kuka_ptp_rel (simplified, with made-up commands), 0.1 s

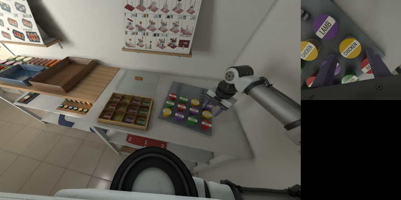R joints 99 103 -85 112 103 -90 66, 579 -299 91, 0 0 -100, -79 -61 0, 58. Torso joints 606. Base. Camera 248 5 534, 65 4 -76, 6 -100 0

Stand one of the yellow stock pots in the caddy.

; hold
